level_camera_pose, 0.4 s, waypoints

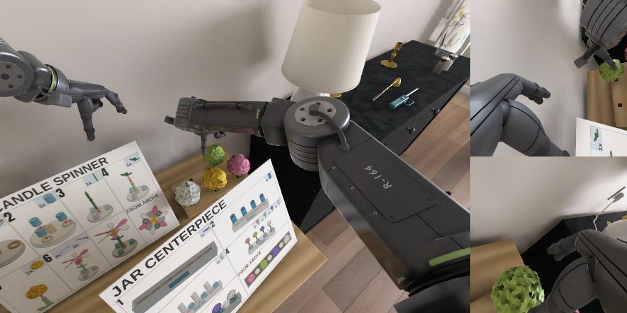R -75 503 501, 0 100 -1, 43 1 90, 81, tips 13 -10 103, 20 88 105, 5 88 105, -8 34 55, -18 33 50. L -284 315 374, 0 100 0, -33 0 -95, 81, tips 12 10 104, 20 -87 105, 5 -88 106, -8 -34 55, -18 -33 50. Base. Head -6 49. Camera 676, 0 76 65, 100 0 0
R481626375500600499543501590081t500500500i500500500m500500500r500500500l500500500 L429579344500600500467500405081t500500500i500500500m500500500r500500500l500500500 B500500500 E500500

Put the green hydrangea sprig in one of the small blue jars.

R481641375500600500544500590081m500501500 Lm501500500 E501500
